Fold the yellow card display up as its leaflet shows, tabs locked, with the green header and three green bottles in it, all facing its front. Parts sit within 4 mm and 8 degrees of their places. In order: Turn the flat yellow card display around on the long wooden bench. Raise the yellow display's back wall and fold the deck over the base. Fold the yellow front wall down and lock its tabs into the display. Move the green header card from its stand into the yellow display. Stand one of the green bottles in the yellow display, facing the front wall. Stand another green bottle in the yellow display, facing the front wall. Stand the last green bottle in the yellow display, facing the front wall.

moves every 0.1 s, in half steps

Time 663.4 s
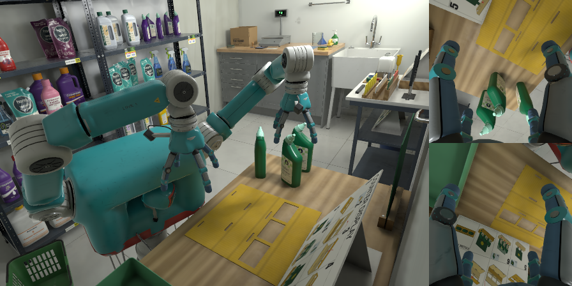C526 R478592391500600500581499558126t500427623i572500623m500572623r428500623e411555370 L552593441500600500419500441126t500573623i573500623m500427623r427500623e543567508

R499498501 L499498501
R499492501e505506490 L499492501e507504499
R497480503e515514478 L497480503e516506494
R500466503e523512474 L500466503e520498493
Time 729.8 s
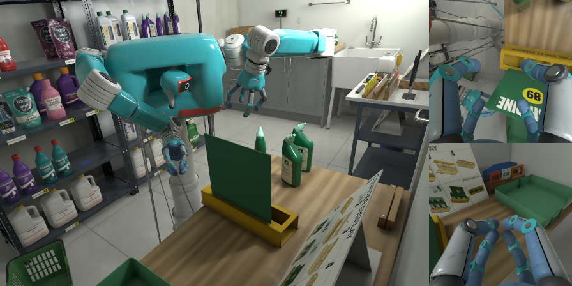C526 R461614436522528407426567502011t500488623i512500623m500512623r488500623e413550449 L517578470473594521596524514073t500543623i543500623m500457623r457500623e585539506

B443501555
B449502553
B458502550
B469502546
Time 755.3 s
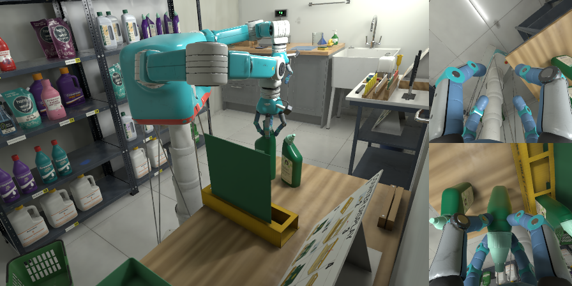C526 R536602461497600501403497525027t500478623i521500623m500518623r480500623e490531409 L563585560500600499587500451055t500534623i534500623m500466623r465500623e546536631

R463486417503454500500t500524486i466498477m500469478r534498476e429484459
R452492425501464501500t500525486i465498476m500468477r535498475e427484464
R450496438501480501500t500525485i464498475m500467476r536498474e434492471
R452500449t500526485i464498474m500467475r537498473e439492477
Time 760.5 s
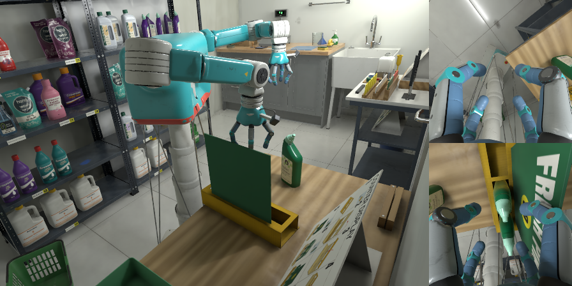C526 R519596438496600502402496518071t500458623i542500623m500543623r458500623e463525398 L563585561500600499587500451055t500534623i534500623m500466623r465500623e546536631

R544432533497574500500
R555444540496582501500
R557454543496584501500e566484529
R557462543497584500500e561480532
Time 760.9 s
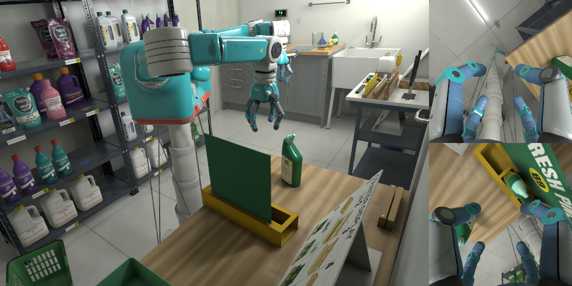C526 R530584446496600501429497570072t500458623i543500623m500543623r457500623e475522402 L563585561500600499587500451055t500534623i534500623m500466623r465500623e546536631

R554468543497586500500
R552470542497586500500
R550472544496586498500
R550476544496586498500
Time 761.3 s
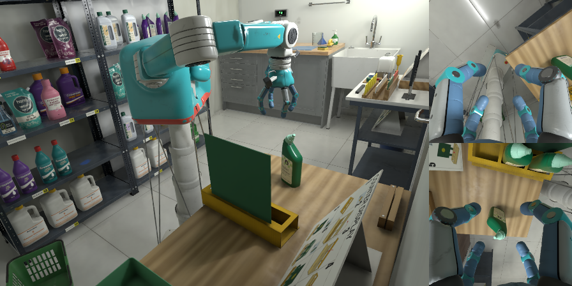C526 R542578455497600501486499599072t500458623i543500623m500543623r457500623e488519410 L563585561500600499587500451055t500534623i534500623m500466623r465500623e546536631

R549482545499586499500e547484544
R546486548499586499500
R545492551499586499500
R542502553499586499500
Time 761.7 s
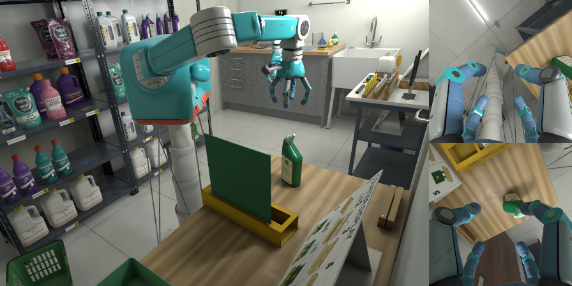C526 R552575464498600501542500591072t500458623i543500623m500543623r457500623e498516421 L563585561500600499587500451055t500534623i534500623m500466623r465500623e546536631

R539514556499586499500
R531528555499586499500e540500550
R521542554499586499500e536506546
R511554552499584499500e530512540
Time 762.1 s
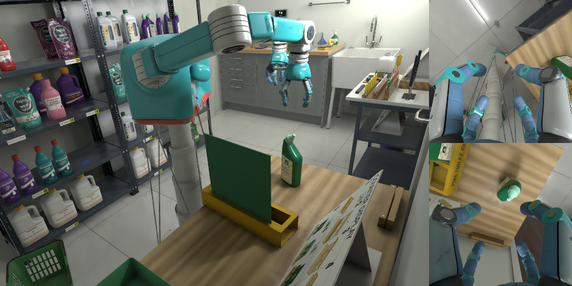C526 R561581478499600500592501539072t500458623i543500623m500543623r457500623e507517431 L563585561500600499587500451055t500534623i534500623m500466623r465500623e546536631

R499568547499582499500
R489570539499576499500
R483570532499566499500
R482562525500552497500
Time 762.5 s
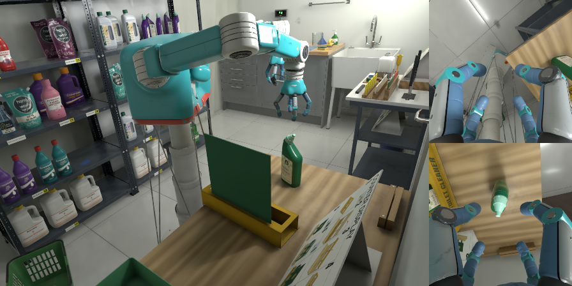C526 R560597486499600500599501484072t500458623i543500623m500543623r457500623e513522438 L563585561500600499587500451055t500534623i534500623m500466623r465500623e546536631

R483550518501538499500
R488532511500524500500
R493512504
hold
